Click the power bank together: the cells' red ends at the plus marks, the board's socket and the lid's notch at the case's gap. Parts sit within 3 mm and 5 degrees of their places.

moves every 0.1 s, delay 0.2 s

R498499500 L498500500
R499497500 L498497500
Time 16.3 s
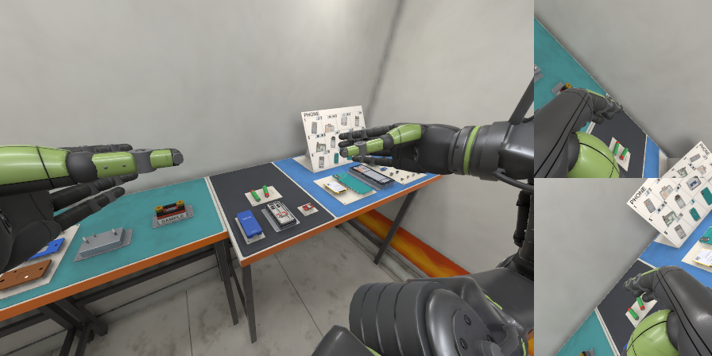C532 R535530320408524530534516593096t515488623i521606624m504606625r487607622l472604602e612578283 L467521289559514580580479445096t515512623i521394624m504394625r487393622l472396602e389534226

R499491500e500492500 L499491500e501491501
R498483500e500484500 L499484500e501483501
R498477500e500477501 L498477500e500478500
R498474500e500475503 L498475500e501477500
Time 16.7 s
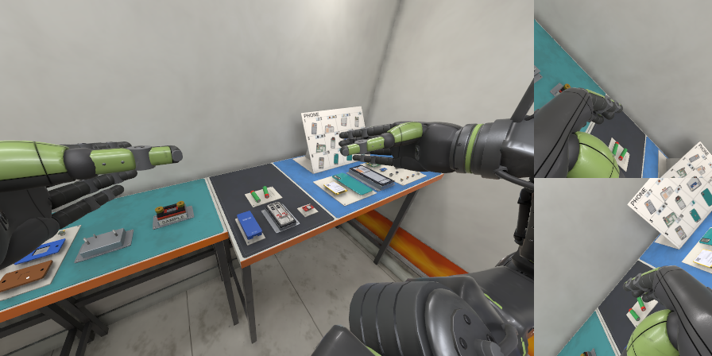C532 R536529320408524530534516593096t515488623i521606624m504606625r487607622l472604602e612579284 L467521289559514580580479444096t515512623i521394624m504394625r487393622l472396602e389535226

R498475500e500476502 L499476500e501478500
R499479500e500480500 L499479500e501480501
R499482499e500483499 L498482500e500482501
R498481499e500482499 L498481500e500481500
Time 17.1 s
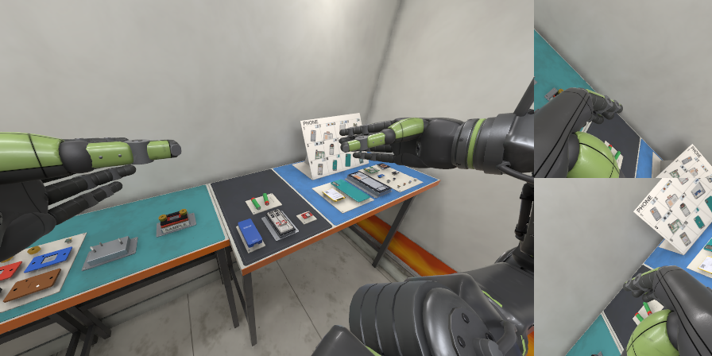C532 R535528320408525530534516593096t515488623i521606624m504606625r487607622l472604602e612577285 L467519289559514580580479444096t515512623i521394624m504394625r487393622l472396602e390534226

R498481500e500482499 L498481499e500481500
R498482500e500483498 L499482499e500482501
R499487500e500488494 L499488500e499484502
R499494500e500496494 L499495500
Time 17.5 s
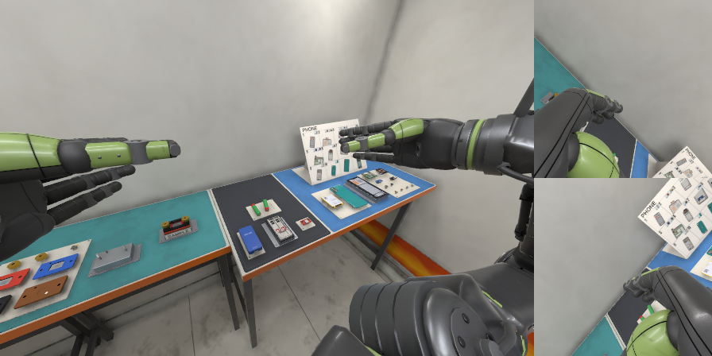C532 R535528320408524530534516593096t515488623i521606624m504606625r487607622l472604602e612577285 L467519289559514580580479445096t515512623i521394624m504394625r487393622l472396602e390534226

hold
hold
hold
hold
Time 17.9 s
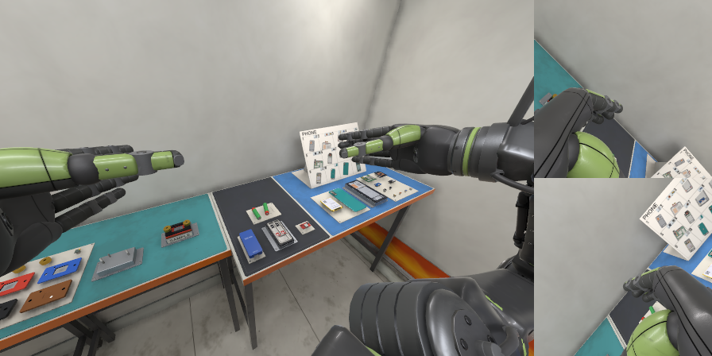C532 R535530320408524530534516593096t515488623i521606624m504606625r487607622l472604602e612579283 L467522289559514580580479445096t515512623i521394624m504394625r487393622l472396602e389534226

hold
Ri499500500m500491500r500498500
Ri497500500m500470494r500475500l501490505
Ri495500500m501447474r501445484l504460505
Ri495500500m502448453r502440459l507438484
Rm502468456r503460446l506447457
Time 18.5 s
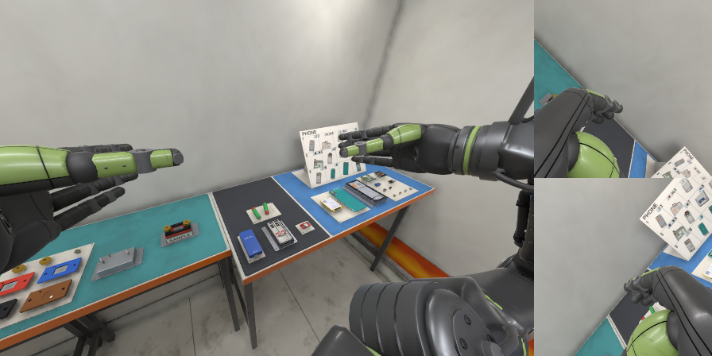C532 R535530320408524530534516593093t515488623i519606624m504586623r487592622l472599605e612578283 L467521289559514580580479445096t515512623i521394624m504394625r487393622l472396602e389534226

Rr501486460l503473455
Rm501499492r501498482l500496471
Rm500500498r500500495l500500493
Rl501500498
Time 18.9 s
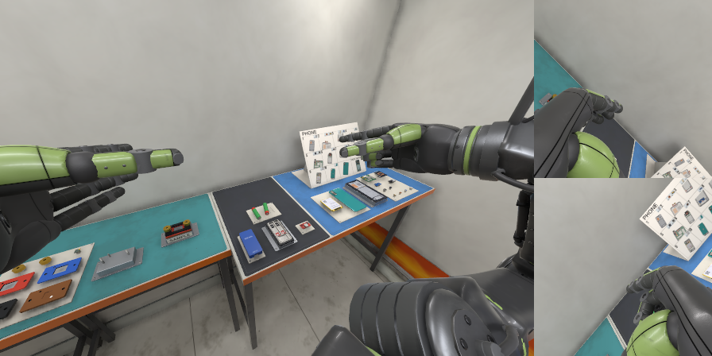C532 R535530320408524530534516593072t515488623i515605624m506544576r490540569l479538566e612578283 L467521289559514580580479445096t515512623i521394624m504394625r487393622l472396602e389534226

Rl501500498
Rl501500498
hold
Rl500501499
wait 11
R495506507500497499500
R490514517500493497500
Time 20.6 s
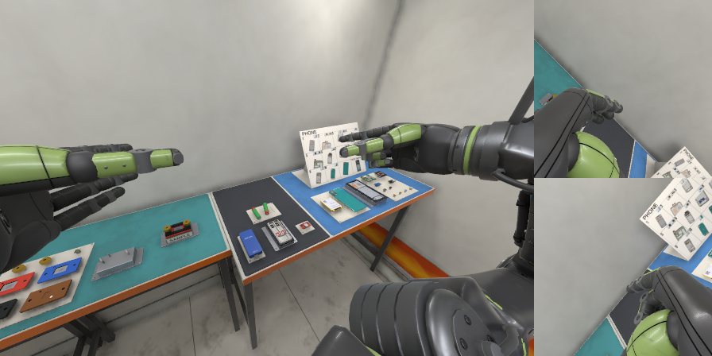C532 R535530320408524530534516593072t515488623i515605624m506544575r490540566l479539560e612578283 L467521289559514580580479445096t515512623i521394624m504394625r487393622l472396602e389534226

R486523528500490496500
R482530537500489495500
R479536542500489494500
R478540545500490492500e499498506
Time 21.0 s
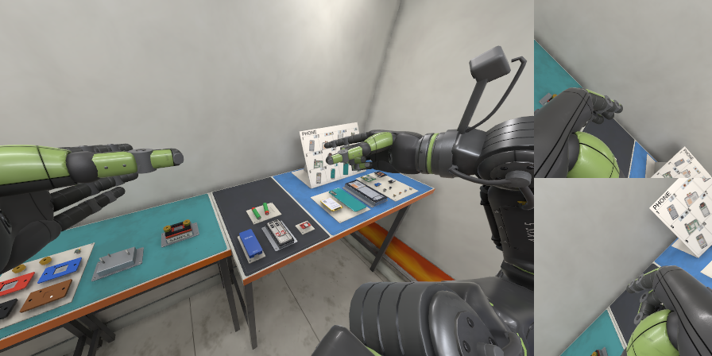C532 R531538329406529519524515596072t515488623i515605624m506544575r490540566l479539560e611582281 L467521289559514580580479445096t515512623i521394624m504394625r487393622l472396602e389534226

R478541545500491491500e499491513
R477542545500492491500e499487518
R477544544501494490500e497484523
R478545543501495489500e495481527
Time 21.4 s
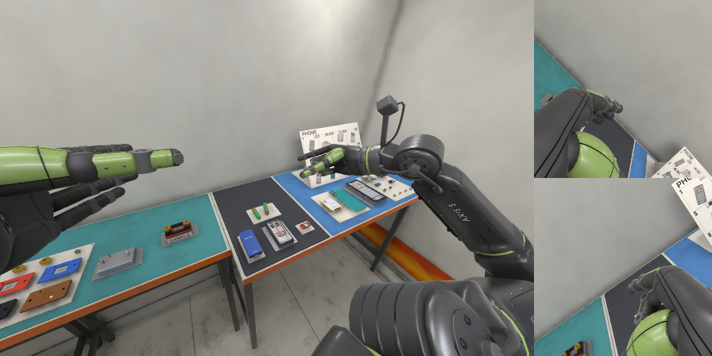C532 R522556348408539504510513599072t515488623i515605624m506544575r490540566l479539560e611582283 L467521289559514580580479445096t515512623i521394624m504394625r487393622l472396602e389534226

R479546541502495487500e492479531
R480546540503495486500e488479534
R480547539503495485500
R481548538504495483500
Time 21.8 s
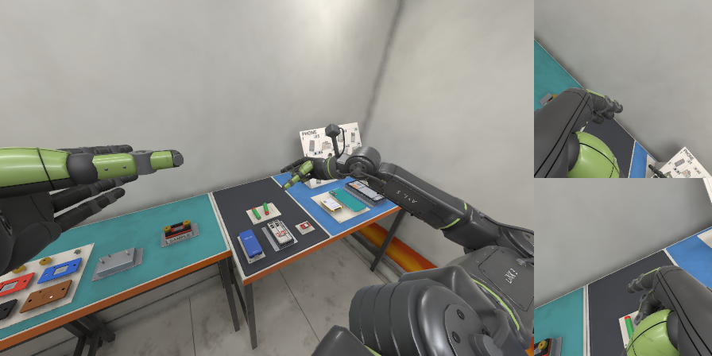C532 R513577367416555497503510599072t515488623i515605624m506544575r490540566l479539560e609574295 L467522289559514580580479445096t515512623i521394624m504394625r487393622l472396602e389534226

R482550537504494482500
R482549536505493481500
R484546533505492481500 L499499499
R486541528505492483500
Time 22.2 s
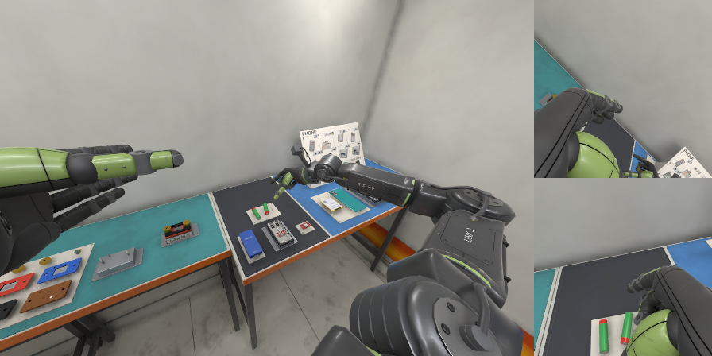C532 R506599383433574493495505600072t515488623i515605624m506544575r490540566l479539560e600564311 L467522289559514580580479445096t515512623i521394624m504394625r487393622l472396602e389534226

R490531521505493487500
R493520513504495490500
R496510506
hold
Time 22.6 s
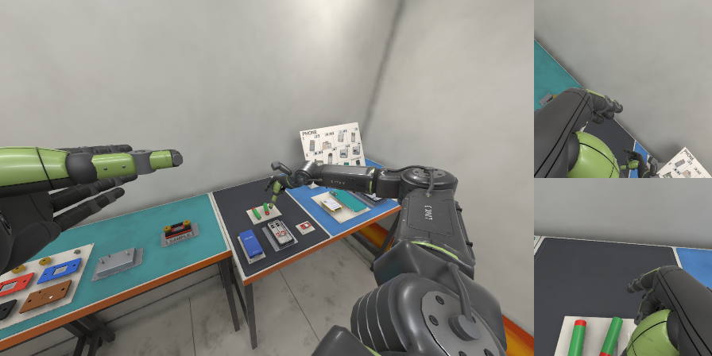C532 R502616394453588492484501599072t515488623i515605624m506544575r490540566l479539560e587559324 L467522289559514580580479445096t515512623i521394624m504394625r487393622l472396602e390534225

R500498499
hold
hold
hold
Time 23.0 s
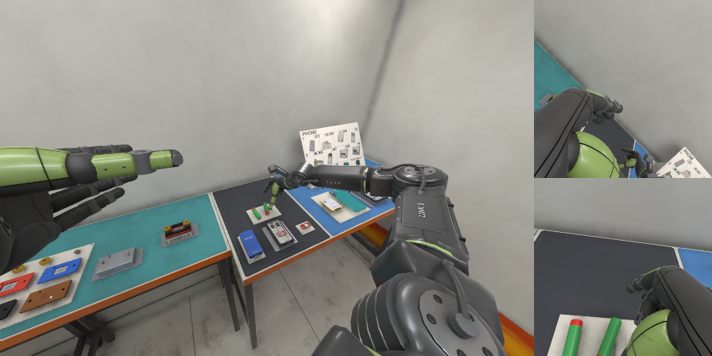C532 R501618396455589492483500599072t515488623i515605624m506544575r490540566l479539560e584559327 L467522289559514580580479445096t515512623i521394624m504394625r487393622l472396602e390534226

R499497498
hold
R500497498
hold
hold
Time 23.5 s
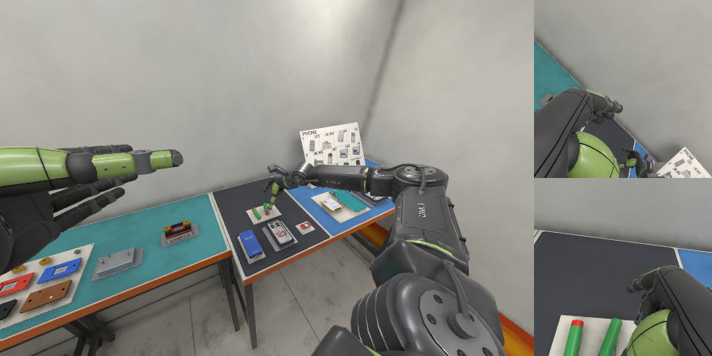C532 R501618396455589492483500599072t515488623i515605624m506544575r490540566l479539560e584559327 L467522289559514580580479445096t515512623i521394624m504394625r487393622l472396602e390534226

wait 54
R498508498t500503501i500494501
R496517497t500512502i500490502
R497522497500499499500t500511501i500490501
R498521497t500505501i500495501
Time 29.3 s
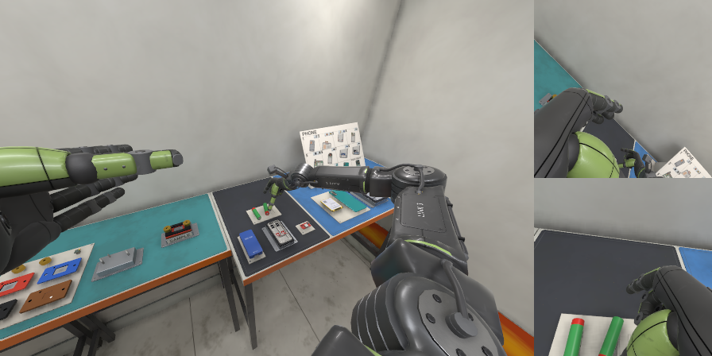C532 R500620395455589492483500599069t515489623i515602624m506544575r490540566l479539560e583559327 L467522289559514580580479445096t515512623i521394624m504394625r487393622l472396602e390534226

R499516498t500511502i500483501m500500498r500500499l500500499
R500510498t500502500i500499500m500500499r500500501l501500500
R500504498t500515501i500486501m500500498r500500499l500500499
Rt501528497i502475497m500500497r500500497l500500497
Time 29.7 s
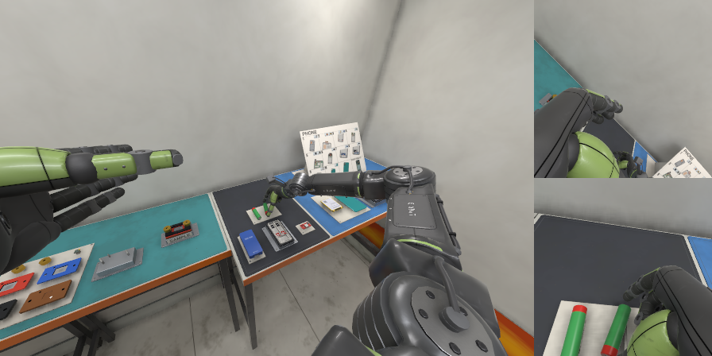C532 R500629395456589492483500598050t515501626i515588626m506544574r490540566l479539559e581560329 L467522289559514580580479445096t515512623i521394624m504394625r487393622l472396602e390534226

Rt501532496i502468495r500500497l501500497
Rt500491498i500511498m500500502r500500501l500500501
Rt500489498i500514498r500500502l500500502
Rt500488498i500515498
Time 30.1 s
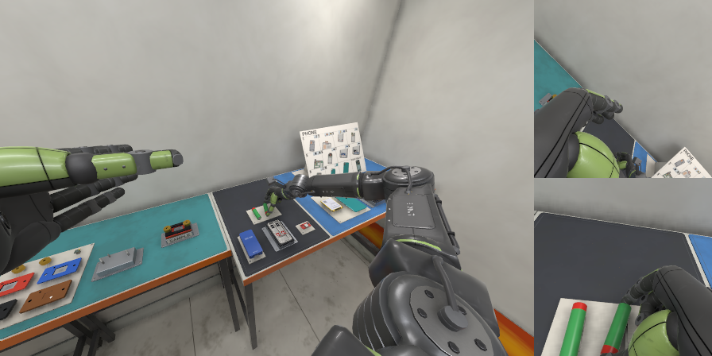C532 R500630395456589492483500599040t515509626i515582626m506544571r490540563l479539557e581560329 L467522289559514580580479445096t515512623i521394624m504394625r487393622l472396602e390534226

Rt500494499i500507499r500500501l500500501
Rt500500501i500499500
R500499499t500504501i500495501
Rt500507500i500491501
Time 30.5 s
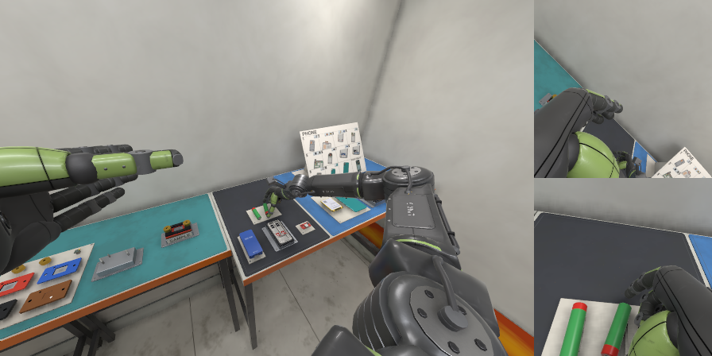C532 R500630395456589492483500598057t515498624i515597624m506544574r490540566l478539559e581560329 L467522289559514580580479445096t515512623i521394624m504394625r487393622l472396602e390534226

Rt500504500i500492501
Rt500504500i500494500
Rt500505500i500495500
Ri500495500
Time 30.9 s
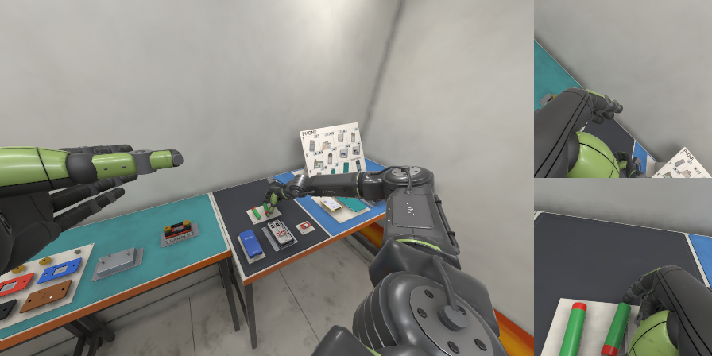C532 R500630395456589492483500598047t515504624i515588625m506544574r490540566l478539559e581560329 L467522289559514580580479445096t515512623i521394624m504394625r487393622l472396602e390534226

Rt500504500i500495500
Rt500501500i500498500
Rt500506500i500493500m500500499r500500499l501500499
Rt500512500i501488500m500500497r500500497l501500497
Rt500515499i501485499
R500493498t500516499i501485499m500500497r500500497
R500485497t501516499m500500497r500500497l501500498
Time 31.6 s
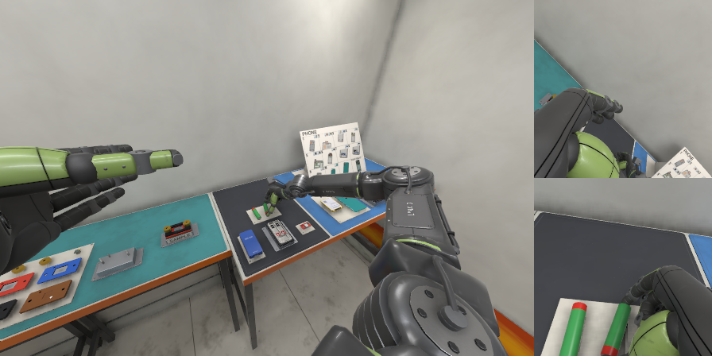C532 R500630395456589492483500598041t515507624i515583625m506544573r490540565l479539558e581560329 L467522289559514580580479445096t515512623i521394624m504394625r487393622l472396602e390534226

R504476489500498500500m500500497l501501498
R510470478500494500500m500500497r500500497l500501498
R515473468500491499500t501515499m500500497r500500497l500500498
R517482460500490499500
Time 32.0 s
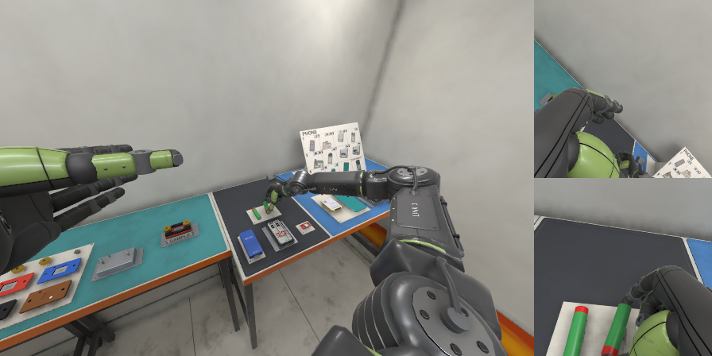C532 R500624393456589491482500598040t515508624i515582626m506544569r490540561l479539555e584560327 L467522289559514580580479445096t515512623i521394624m504394625r487393622l472396602e390534225

R518491457501489499500m500500497r500501497l500501498
R519499457501488499500e526513469
R515505464500489499500m500500497l500501498e520513474
R509508476499491499500
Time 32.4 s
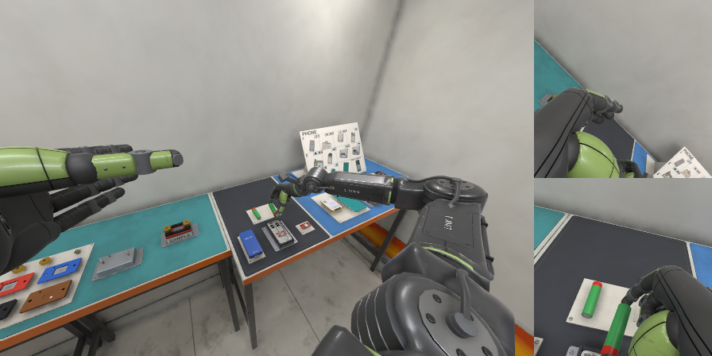C532 R508617377459590486468500595040t515508624i515582626m506544566r490540558l479540553e596562316 L467522289559514580580479444096t515512623i521394624m504394625r487393622l472396602e389534226

R504506488m500501498r499501499l500501499
R502504495500498500500
R500500498500499500500
Rr500502499
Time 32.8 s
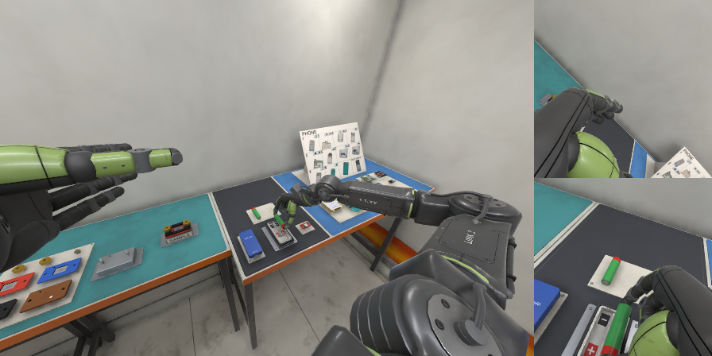C532 R513619366462591481456500590040t515508624i515582626m506544563r490541557l478541551e602565308 L467521289559514580580479444096t515512623i521394624m504394625r487393622l472396602e389534226

hold
R499501500
R499505500
R499507499
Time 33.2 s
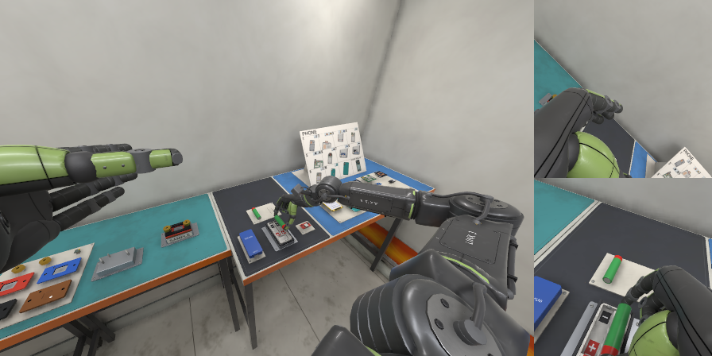C532 R513620366462591481455500589041t515508624i515582626m506545562r490543556l478542551e602565308 L467521289559514580580479445096t515512623i521394624m504394625r487393622l472396602e389534226

R499507499501501500500
R500505499
R500504499
hold
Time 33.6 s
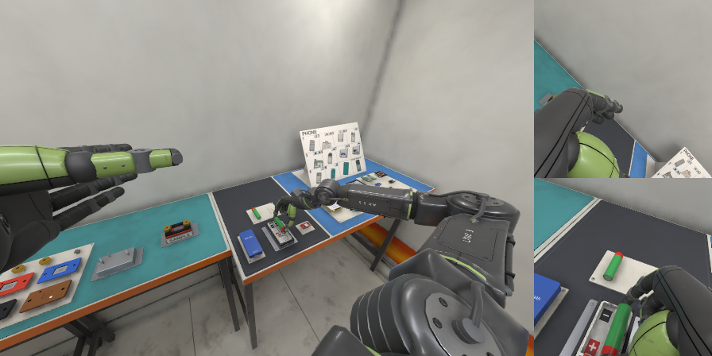C532 R512623366462591481456500590041t515508624i515582626m506545562r490543556l478542551e602565309 L467521289559514580580479445096t515512623i521394624m504394625r487393622l472396602e389534226

hold
Rt500514499
Rt500507500i501493500
Rt500499500i500501500
Rt500498500i500502500
Rt500496500i500504500
Rt500493500i500509500m500499503r500498502l500499502
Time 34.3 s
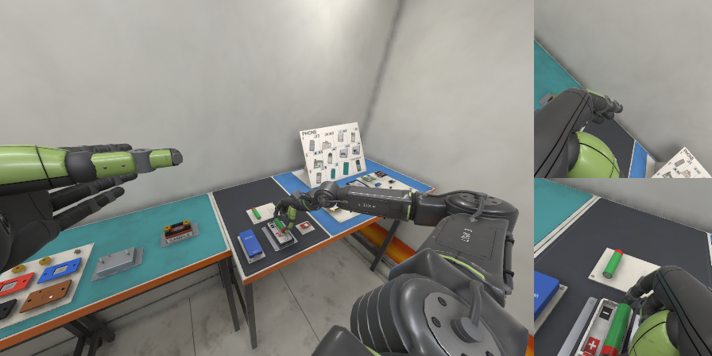C532 R513624366462591482456500590042t515507625i515584626m506545562r490543556l478542551e602565309 L467521289559514580580479445096t515512623i521394624m504394625r487393622l472396602e389534226

Rm500499506r500499504l500499503
Rt500497500i500505500r500497505l501498506
Rm500500506r500499506l500499504
R499497499t500501500m500500506l500500503
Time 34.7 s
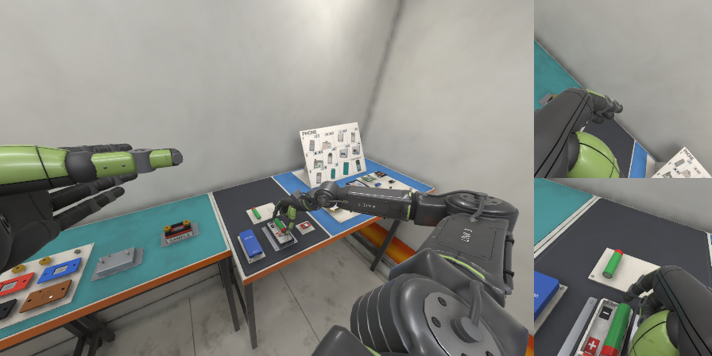C532 R513624366462591482456500590053t515501625i515592626m506544566r490542558l478541553e602565309 L467521289559514580580479445096t515512623i521394624m504394625r487393622l472396602e389534226

R500492499m500500505r500500504l500500502
R499488500501500497500r500500502
R496488501503500493500r500500502
R492490507506499489500m500500501r500500502l501500501
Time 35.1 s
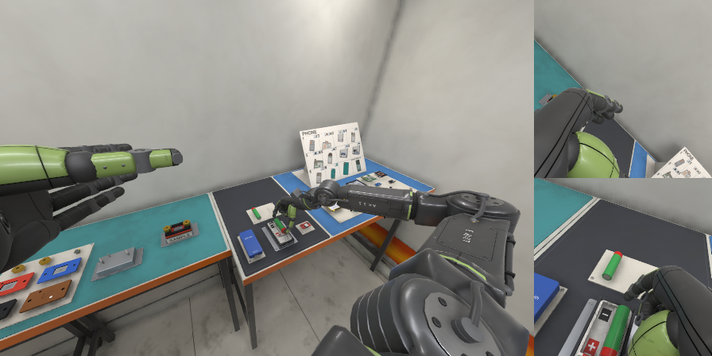C532 R513622366463591482456500590052t515501625i515593626m506544573r490540564l478540557e602565309 L467521289559514580580479445096t515512623i521394624m504394625r487393622l472396602e389534226

R489493515507500487500
R488497519507500487500
R488500518506500488500l500499501
R491501513504500492500
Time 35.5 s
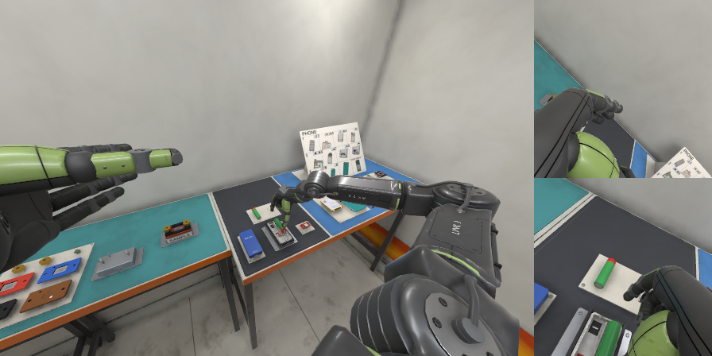C532 R510619371478597490456500590052t515501625i515593626m506544574r490540566l479540559e597563314 L467521289559514580580479445096t515512623i521394624m504394625r487393622l472396602e389534226

R495503506
R499505501
R500507499
R500507499
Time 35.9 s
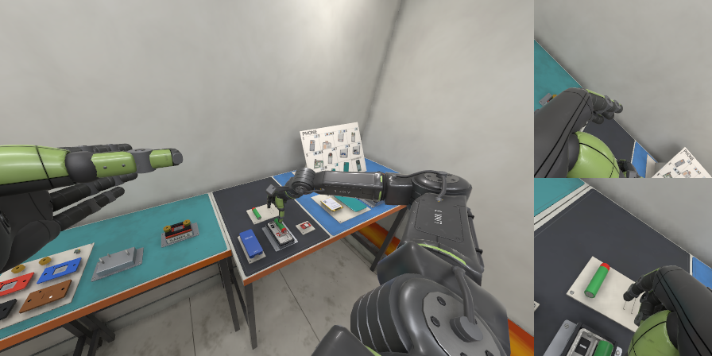C532 R507621376488599494456500590052t515501625i515593626m506544574r490540566l478539559e591560321 L467521289559514580580479445096t515512623i521394624m504394625r487393622l472396602e390534226

R500508499
R501510498
R501511498
R501510498t501502500
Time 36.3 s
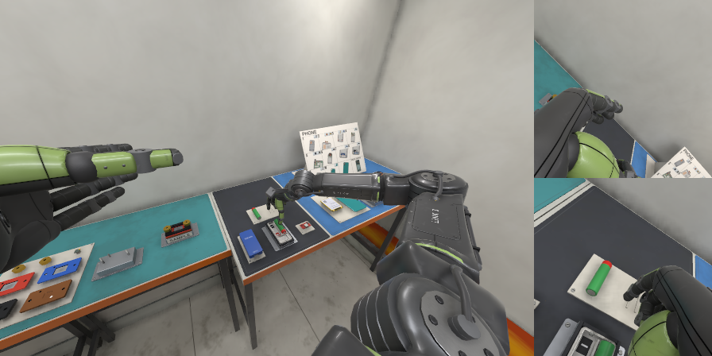C532 R507623377488599494456500590054t514500624i515593626m506544574r490540566l478539559e590560322 L467521289559514580580479444096t515512623i521394624m504394625r487393622l472396602e390534226

Rt502503500
hold
Rt502504501
Rt502503501i500501500
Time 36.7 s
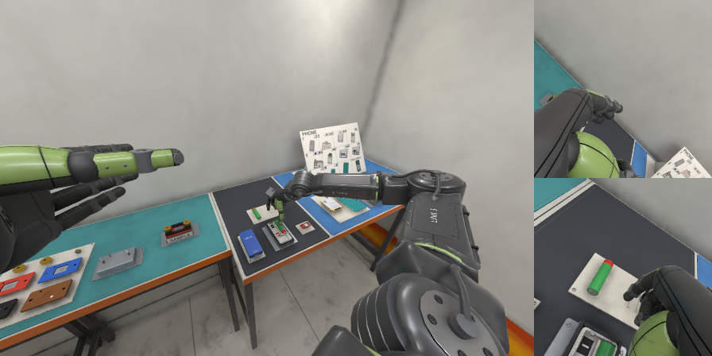C532 R507624377488599493455501589054t514500624i515593626m506544574r490540566l478539559e589560323 L467521289559514580580479444096t515512623i521394624m504394625r487393622l472396602e390534227

R501503498t503503501
R500494499
R492485506500501505500
R479478515496500512500t501500500
R470484521494500515500t499498500
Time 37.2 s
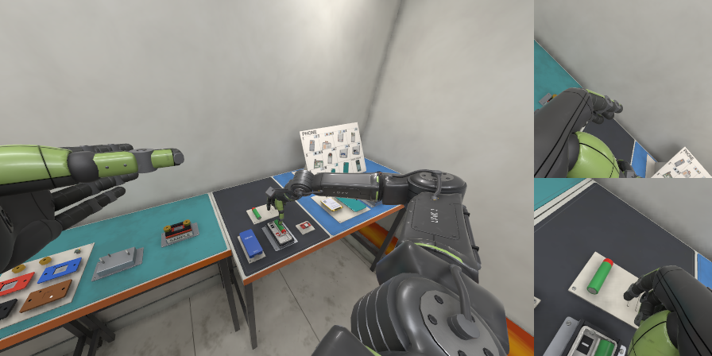C532 R507623377488599492456502590052t516502624i515594626m506544574r490540566l478539559e589560322 L467521289559514580580479445096t515512623i521394624m504394625r487393622l472396602e390534226

R467495523493500516500e475493517
R473504519494500514500
R484508512496500511500
R493508504497500507500t499500500
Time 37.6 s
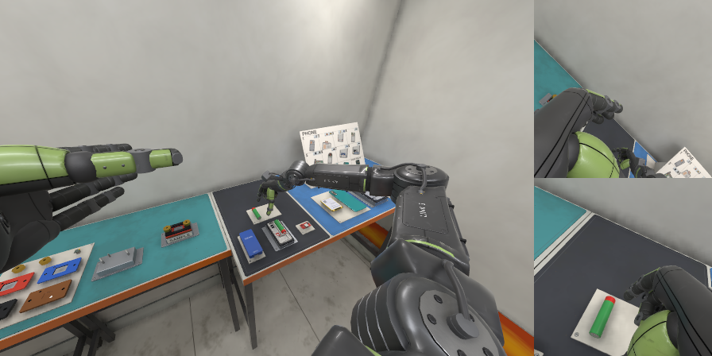C532 R495618385469594484455501589053t516501625i515594626m506544574r490540566l478539559e582558328 L467521289559514580580479445096t515512623i521394624m504394625r487393622l472396602e390534226

R498502501
R500499499
hold
hold
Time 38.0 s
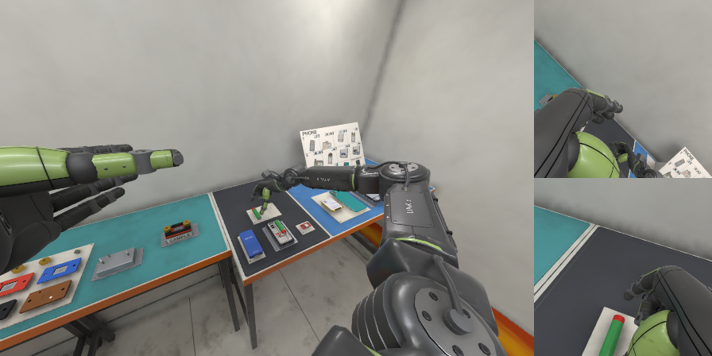C532 R490621389459589479455500589054t515500625i515594626m506544574r490540566l478539559e578559330 L467522289559514580580479445096t515512623i521394624m504394625r487393622l472396602e390534226

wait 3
R500499498
hold
hold
R500500499
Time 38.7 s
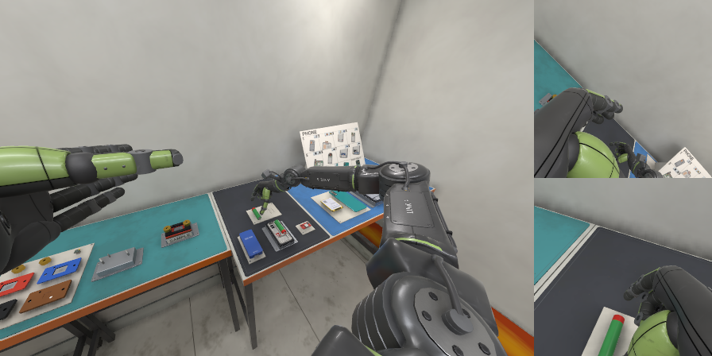C532 R490621388459589480455500589054t515500625i515594626m506544574r490540566l478539559e578559330 L467522289559514580580479445096t515512623i521394624m504394625r487393622l472396602e390534226

R500506499
R500512499
R500516498
R500516498
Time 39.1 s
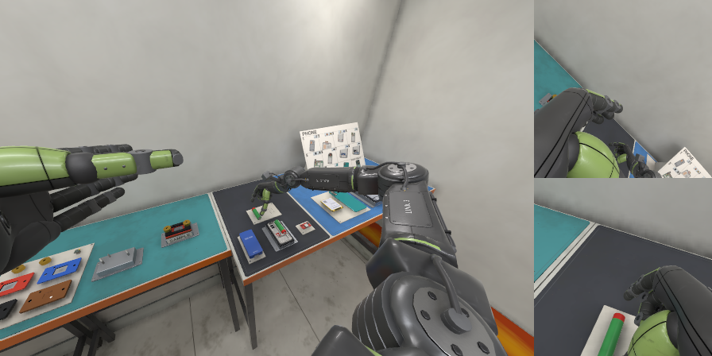C532 R490623389459589480455500589054t515500625i515594626m506544574r490540566l478539559e578559331 L467522289559514580580479445096t515512623i521394624m504394625r487393622l472396602e390534226

R500512499
R500508499
hold
hold
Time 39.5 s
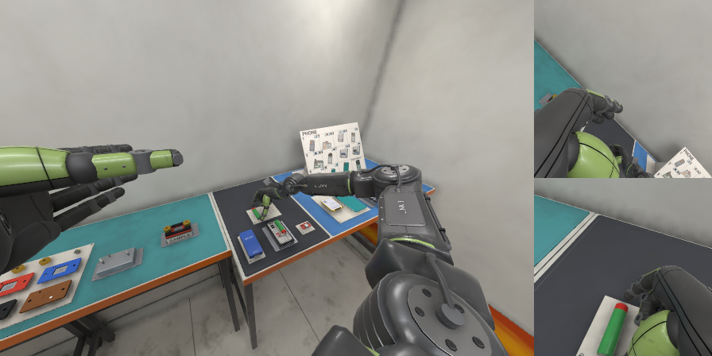C532 R490629389459589480455500589054t515500625i515594626m506544574r490540566l478539559e576561331 L467522289559514580580479445096t515512623i521394624m504394625r487393622l472396602e390534226

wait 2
Rt500504500i500497500
hold
Rt500504500
Rt500504500i500497500
Rt500504500
Rt500504500i500497500
Rt500504500i500497500
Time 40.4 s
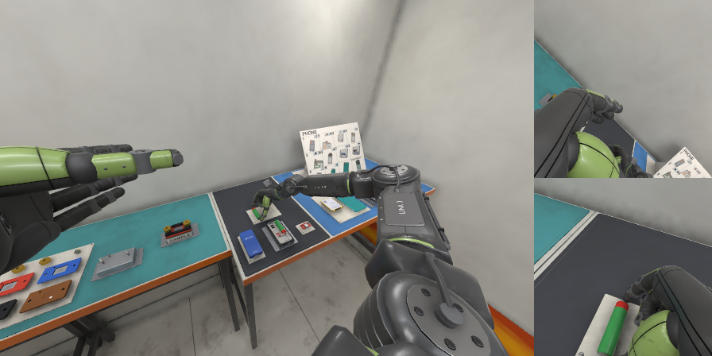C532 R490630389459589480455500589046t515506625i515589626m506544574r490540566l478539559e576561332 L467522289559514580580479445096t515512623i521394624m504394625r487393622l472396602e390534226

Rt500504500
Ri500497500
Rt500499500i500501500
Rt500505500i500495500m500500499r500500499l500500499
Rt501511500i501489500m500500497r500500497l501500497
R500498498t501514499i501486499
R500491498m500500497r500500497l501501497
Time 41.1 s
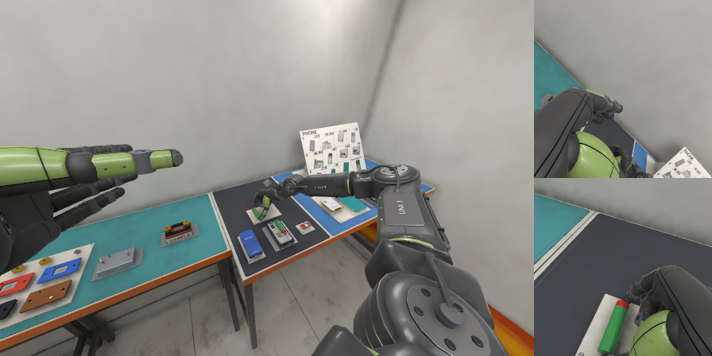C532 R490630389459589480455500589041t515509625i515586626m506544574r490540566l478539559e576561332 L467522289559514580580479445096t515512623i521394624m504394625r487393622l472396602e390534226

R501483497500501499500t500514498i501486499m500500497r500500497l501501497
R502482494500507498500m500500497r500500497
R503486492500514496500m500500497r500500497l500500498
R502488492501518495500t501514499m500500497r500500497l500500498
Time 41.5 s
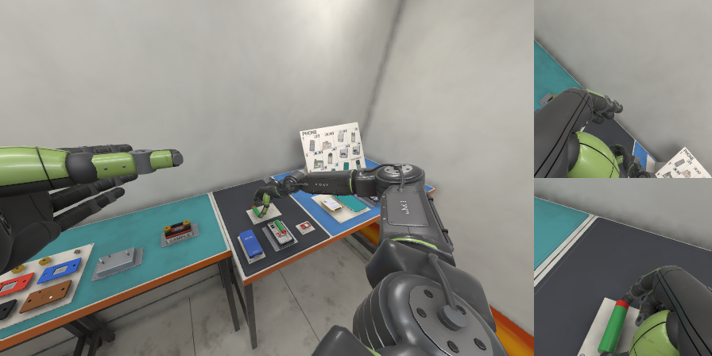C532 R490626388460589480457500590039t515511624i515585625m506544570r490540562l479540555e577560331 L467522289559514580580479445096t515512623i521394624m504394625r487393622l472396602e390534225

R502489492502523494500e503502499
R503489492502528493500m500500497r500501497l500501498
R504490491501531493500
R504490490501531493500m500500497
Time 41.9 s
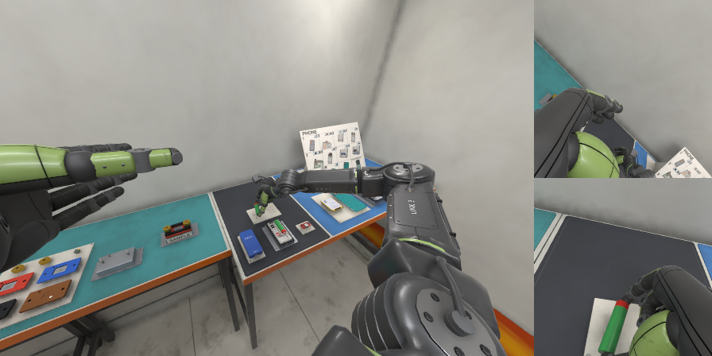C532 R492621385463593493487502599039t515511624i515585625m506544566r490540559l479540553e580558329 L467521289559514580580479445096t515512623i521394624m504394625r487393622l472396602e390533226

R504492490499531492500
R505493489498531492500m500501498r499501499l500501499
R505494488497531493500
R505495488496531493500
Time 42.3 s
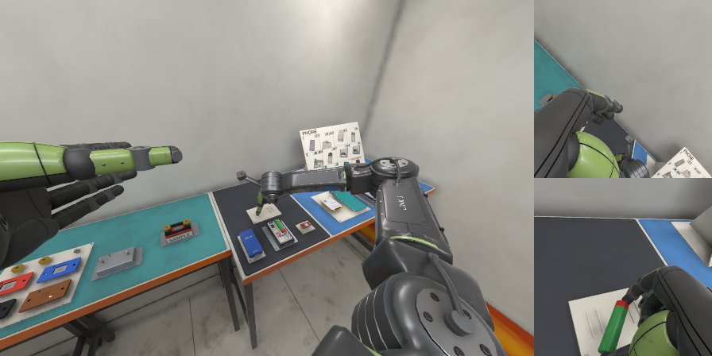C532 R494618382474596508533501594039t515511624i515585625m506544563r490541557l479541552e573557333 L467521289559514580580479445096t515512623i521394624m504394625r487393622l472396602e390534226

R506497488495531493500r500502499e464491511
R506497488494531494500
R506497489493531494500
R506498488493531495500e472495505
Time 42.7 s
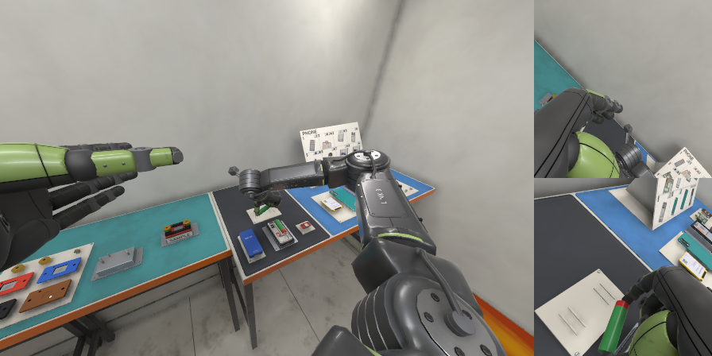C532 R498617377488599512572501569040t515511624i515585625m506545563r490542556l478542551e559555338 L467521289559514580580479445096t515512623i521394624m504394625r487393622l472396602e390534226

R507498488493531496500e474488503
R507498489493531497500e477485501
R507499490493530498500e481488500
R507499490493530499500e486493500
